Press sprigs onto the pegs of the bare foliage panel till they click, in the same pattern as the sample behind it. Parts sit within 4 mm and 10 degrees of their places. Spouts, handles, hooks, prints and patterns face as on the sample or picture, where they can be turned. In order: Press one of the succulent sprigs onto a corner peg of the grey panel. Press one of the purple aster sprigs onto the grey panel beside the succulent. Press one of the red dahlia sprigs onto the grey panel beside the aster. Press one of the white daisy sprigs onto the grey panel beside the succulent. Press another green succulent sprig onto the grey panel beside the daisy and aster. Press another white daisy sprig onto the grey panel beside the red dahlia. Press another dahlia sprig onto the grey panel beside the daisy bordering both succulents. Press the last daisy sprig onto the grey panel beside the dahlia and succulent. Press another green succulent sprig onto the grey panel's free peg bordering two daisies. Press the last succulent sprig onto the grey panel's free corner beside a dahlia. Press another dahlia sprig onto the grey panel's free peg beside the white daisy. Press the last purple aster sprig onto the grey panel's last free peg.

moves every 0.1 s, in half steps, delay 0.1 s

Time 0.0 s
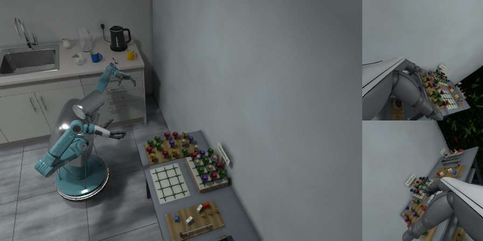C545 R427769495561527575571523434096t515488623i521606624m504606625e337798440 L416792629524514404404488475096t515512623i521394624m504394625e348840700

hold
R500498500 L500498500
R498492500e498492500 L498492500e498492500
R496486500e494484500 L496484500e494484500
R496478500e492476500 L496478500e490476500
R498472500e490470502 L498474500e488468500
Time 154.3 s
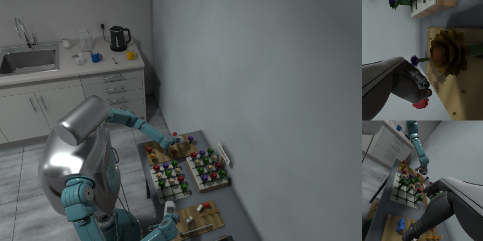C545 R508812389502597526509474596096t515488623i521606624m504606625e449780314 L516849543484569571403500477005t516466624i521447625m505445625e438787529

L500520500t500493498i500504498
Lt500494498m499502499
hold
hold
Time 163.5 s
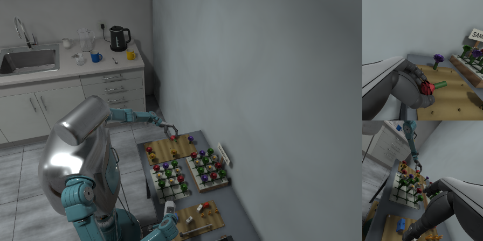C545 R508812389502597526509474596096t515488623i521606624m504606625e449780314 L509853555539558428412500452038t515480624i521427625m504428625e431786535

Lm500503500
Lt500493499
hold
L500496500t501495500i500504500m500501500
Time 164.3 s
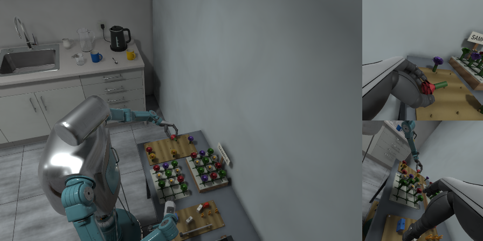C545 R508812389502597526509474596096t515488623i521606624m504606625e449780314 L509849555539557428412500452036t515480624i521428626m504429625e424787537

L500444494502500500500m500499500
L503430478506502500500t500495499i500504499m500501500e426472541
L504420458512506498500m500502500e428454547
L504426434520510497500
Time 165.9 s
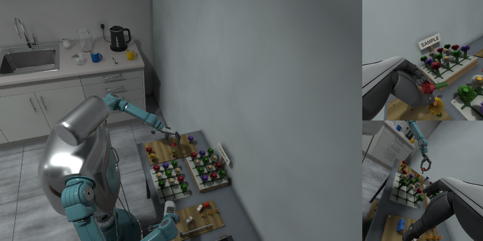C545 R508812389502597526509474596096t515488623i521606624m504606625e449780314 L511825511527591468404524487034t515479625i521429626m504430625e408774550

L505498430534516497500
L505500430536516497500
L505500432536516497500
L505498430534516497500
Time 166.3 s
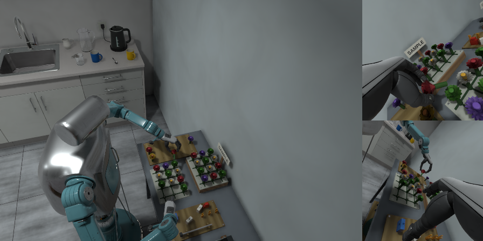C545 R508812389502597525509474596096t515488623i521606624m504606625e449780314 L512825497526596490404527505034t515479625i521429626m504431625e414783543

L503498430534514499500
L503500430534514499500
L503500430534516497500
L503502428534516497500t499497499
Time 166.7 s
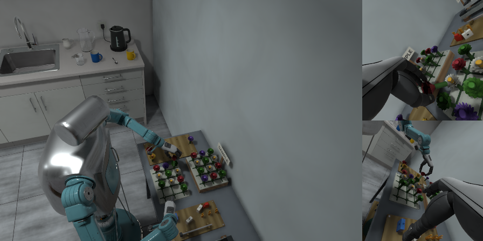C545 R508812389502597525509474596096t515488623i521606624m504606625e449780314 L512825483528595512406525523034t516479625i521429626m504431625e423791533

L503502426536516499500
L503502426536516499500e552518442
L503502424534514497500e550514438
L503502422534514497500
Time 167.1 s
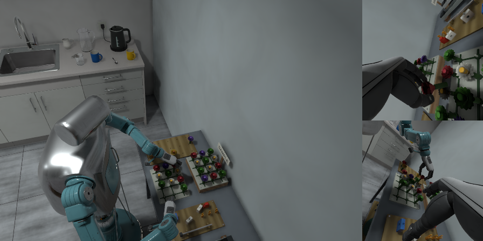C545 R508812389502597525509474596096t515488623i521606624m504606625e449780314 L513825468532589533410518539034t514479624i521430626m504431625e433796520

L503502418534516499500
L503504414534516499500
L503512408534516497500
L501524410532514497500e543496420
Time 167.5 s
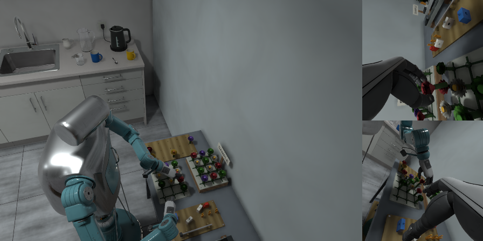C545 R508812389502597525509474596096t515488623i521606624m504606625e449780314 L514826450538577551415507552034t514479624i521430626m504431625e443798503

L501546428526510499500e530496433
L502558452516508501500e510502450
L501554474506504500500e497506472
L500536490
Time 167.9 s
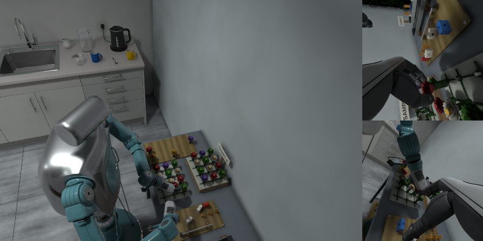C545 R508812389502597526509474596096t515488623i521606624m504606625e449780314 L514836439541569559418500557034t514479624i521430626m504431625e446798491

L498518498
Lt501496500
L500500502
hold
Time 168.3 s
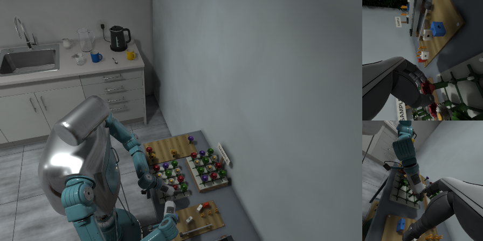C545 R508812389502597526509474596096t515488623i521606624m504606625e449780314 L514838438542569559418500557034t515479625i521430626m504431625e446798491

hold
hold
L500504498502500494500
L496508496504500488500
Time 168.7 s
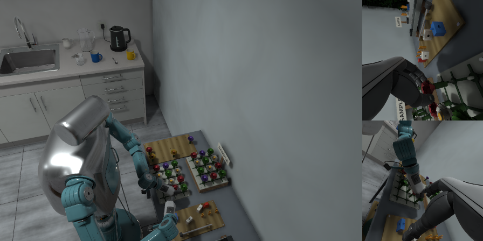C545 R508812389502597526509474596096t515488623i521606624m504606625e449780314 L514838438543568559418502557033t515479625i521430626m504431625e446798491

L494512494505502486500
L496512496
L500512498
L500512500
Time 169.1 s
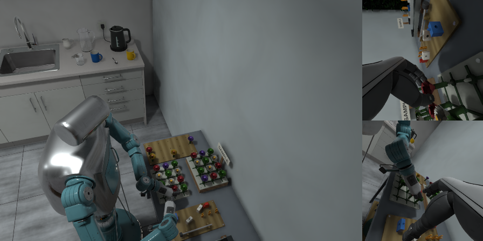C545 R508812389502597526509474596096t515488623i521606624m504606625e449780314 L514841438547564560419505558033t515479625i521430626m504431625e444799490

L500512500
L500512500
L500512500
L500498500
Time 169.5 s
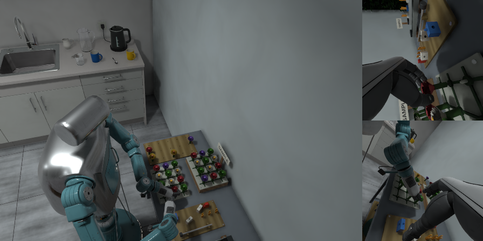C545 R508812389502597526509474596096t515488623i521606624m504606625e449780314 L514843438547564560419505558034t515479625i521429626m504430625e444800489

hold
hold
hold
hold
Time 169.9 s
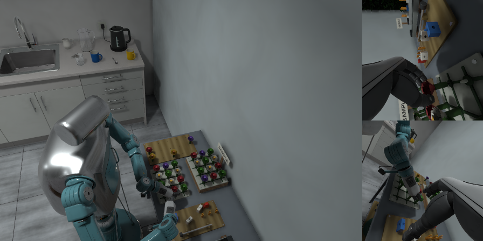C545 R508812389502597526509474596096t515488623i521606624m504606625e449780314 L514842438547565560419505558036t514481625i521428626m504430625e444800489

hold
Lt501496499i500503499m501500500
Lt500499500i500501500m501500500
L500498500t500501500i500499500m500499500
Li500499500m499498500
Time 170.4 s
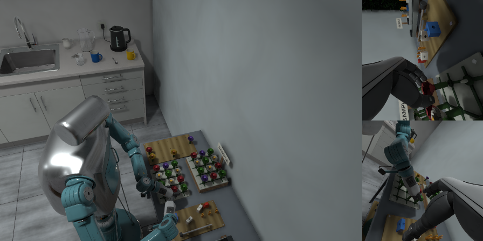C545 R508812389502597526509474596096t515488623i521606624m504606625e449780314 L514842438547565560419505558038t514482625i521427626m505430625e444800489

Lt500501500i500498500m499498500
Lt500502500i500498500m500497500
Lt500506500i500493500m500493500
Lt501505500m500492500
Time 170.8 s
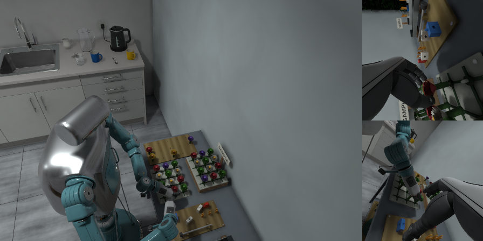C545 R508812389502597526509474596096t515488623i521606624m504606625e449780314 L514842438547565560419505558042t514484625i521425626m504427626e444800490

Lt501503500m500494500
Lt501500500
Li500500499
hold
L500500500498498502500
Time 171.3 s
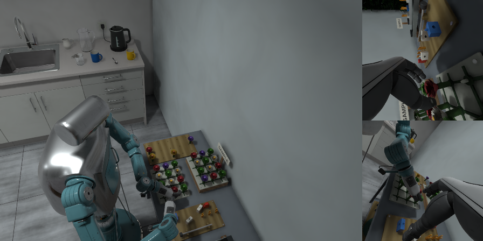C545 R508812389502597526509474596096t515488623i521606624m504606625e449780314 L514842438547565560419505558052t515487625i521420625m504420626e444800490

L502500502490500510500
L504500504481500517500
L504498506477500519500
L504500506477500519500
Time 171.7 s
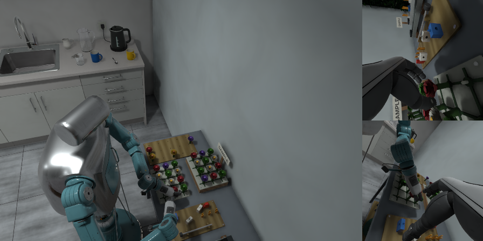C545 R508812389502597526509474596096t515488623i521606624m504606625e449780314 L514842438540575552418503557052t515487625i521420625m504420626e444799493

L504500506477502519500
L506500506477502519500
L506500504477500521500
L504500504481500519500
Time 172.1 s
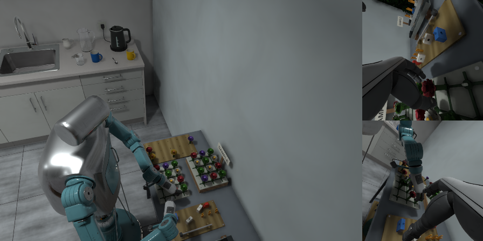C545 R508812389502597526509474596096t515488623i521606624m504606625e449780314 L515843439528588538418501558052t515487625i521420625m504420626e445798497

L502500502490500510500
L500500500496500502500
hold
Lt500496500i500504501m500504500
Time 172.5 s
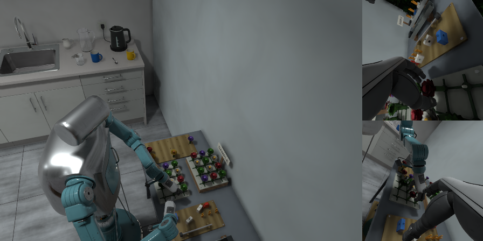C545 R508812389502597526509474596096t515488623i521606624m504606625e449780314 L515843439524591533418500558052t515487625i521420625m504420626e445798498

Li500505501m500505500
Lt500495499i500505500m500505499
Lt500495500i500506500m500506500
Lt500495500i500506500m500505500
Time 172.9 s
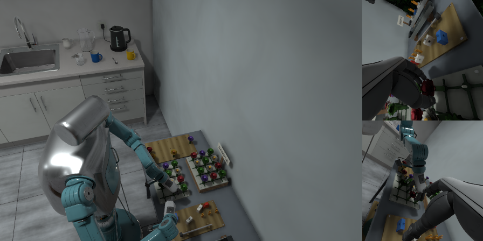C545 R508812389502597526509474596096t515488623i521606624m504606625e449780314 L515843439524591534418500558042t515482625i521425626m504426625e445798498

Lt500501500i500501500m500505500
Lm500505500
Lt500496499i500504499m500501500
Lt501482497i499512498m500503499
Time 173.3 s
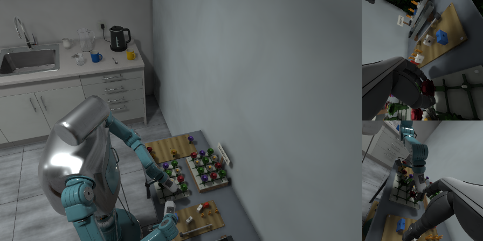C545 R508812389502597526509474596096t515488623i521606624m504606625e449780314 L515843439524591534418500558040t515483625i521427626m504430626e445798498

Lt502473494i499517496m501506498
Lt502474494m501507497
Li499517495m501508497
Lt502475493i499518495
Lt502474493
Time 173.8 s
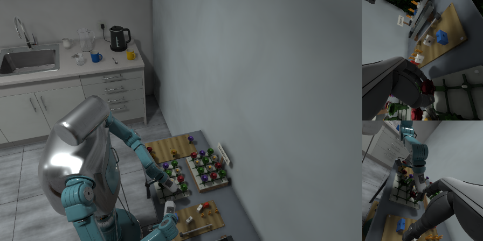C545 R508812389502597526509474596096t515488623i521606624m504606625e449780314 L515843439524591534418500558035t515480624i521428625m504431625e445798498

Lt503473493
L500504502t503472492i499519495m500508498
L500510502
L498516500t503469490i499521494m500509497
L498522500t504467489i499523493m501510497
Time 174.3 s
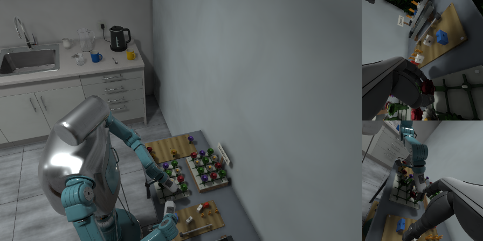C545 R508812389502597526509474596096t515488623i521606624m504606625e449780314 L515843439524591533418501558035t514479624i521428625m504431625e445798498

L498524502
hold
L498518504
L498504504
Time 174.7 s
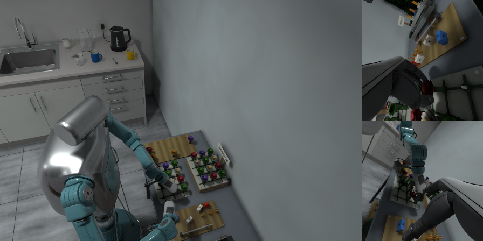C545 R508812389503597526509474596096t515488623i521606624m504606625e449780314 L515843438525591534418502557035t513480624i521429625m504431624e444798498

L498494504
L500494502
hold
hold
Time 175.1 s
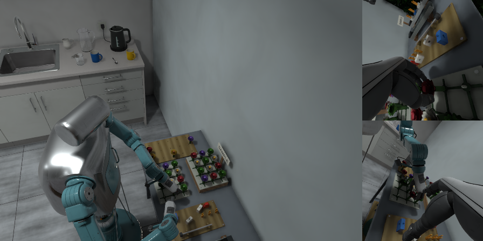C545 R508812389502597526509474596096t515488623i521606624m504606625e449780314 L515843439524591533418500558034t515479624i521429625m504431625e445798498

hold
L500498500t502471491i499521494
L500500500t500486497i499509498m500504498
Lt499500500i500499500m500499500
L500498502t500501500
Lt500501500i500499500m500498500
L500494502t500502500i500498500m500497500
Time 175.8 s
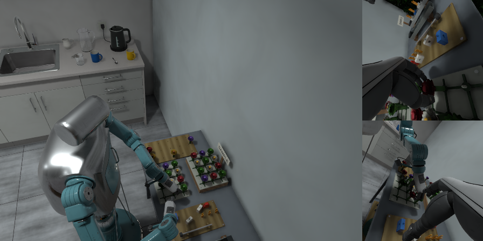C545 R508812389502597526509474596096t515488623i521606624m504606625e449780314 L515843439524591534418500558038t515481624i522426626m504430625e445798498

L502474508t500504500i500497500m500495500
L505456520t500508500i499490500m500490501e513484524
L512450550500498502500t500506500i499493500
L521452579498494502500m500494500
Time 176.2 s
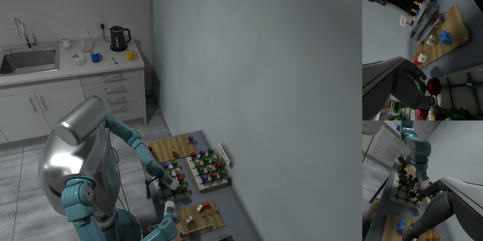C545 R508812389502597526509474596096t515488623i521606624m504606625e449780314 L515836442524591534418500558050t515486624i521420626m504422625e447795504

L524466599498490500500t500501500
L528480607498488500500i500501500
L528490609498488502500
L528496609498488502500
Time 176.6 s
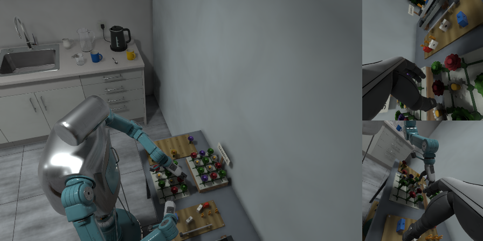C545 R508812389502597526509474596096t515488623i521606624m504606625e449780314 L521830464521592534414501551055t515488624i521418626m504419625e444791518

L530500609498486502500
L530500609498486500500e488472550
L528500609498486500500
L528500609498486502500
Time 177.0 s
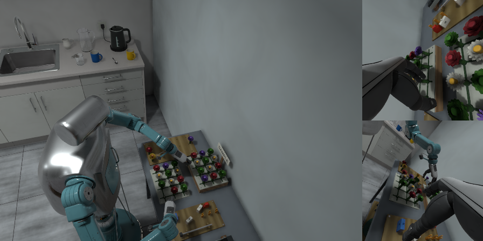C545 R508812389502597526509474596096t515488623i521606624m504606625e449780314 L527829487517593534410501543055t515488624i521419626m504419625e441785529

L528500609498484502500
L528500609498486500500
L528500609498486500500
L528500609498486500500
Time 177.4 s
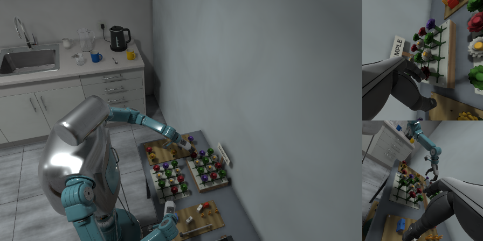C545 R508812389502597526509474596096t515488623i521606624m504606625e449780314 L533829511512593534406500533055t515488624i521419626m504419625e440780535

L528502609500488502500
L530506607500490500500
L526512599500490500500
L521518587498492500500
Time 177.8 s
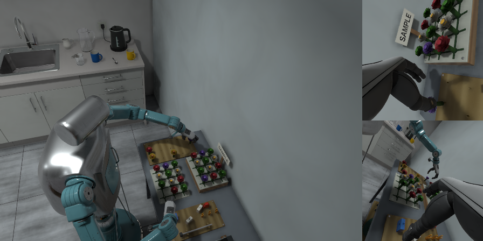C545 R508812389502597526509474596096t515488623i521606624m504606625e449780314 L539830534508594534403500524055t515488624i521419626m504419625e442776536

L516522561
L509524534500498500500
L504516512
hold
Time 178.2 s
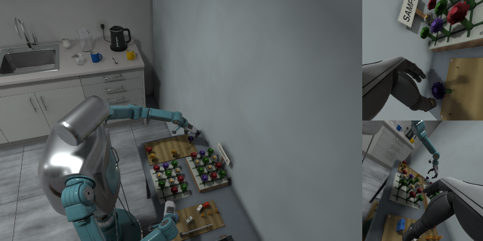C545 R508812389502597526509474596096t515488623i521606624m504606625e449780314 L542835546507594533402500521055t515488624i521419626m504419625e445775535

hold
L500512500
L500526500
L500534498
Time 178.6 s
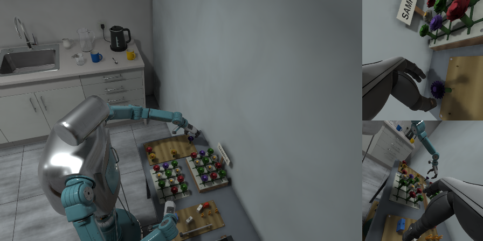C545 R508812389502597526509474596096t515488623i521606624m504606625e449780314 L542837546507594533402500521055t515488624i521419626m504419625e446776533

L500536500502500498500t500497500i500503500m500503500
L500528500t500495500i500505500m500505500
L500518500500500500500t500495500
L500508500t500495500i500506500m500505500
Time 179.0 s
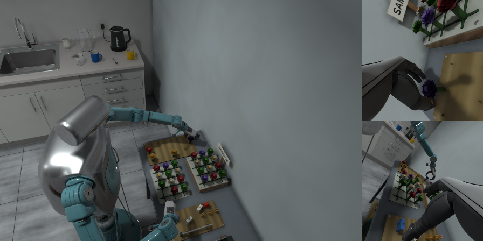C545 R508812389502597526509474596096t515488623i521606624m504606625e449780314 L542843546508594534402500521048t515485624i521422626m504422625e447778531

Lt500496500i500506500m500505500
Lt500496500i500506500m500505500
Lt500501500i500501500m500505500
Lm500505500
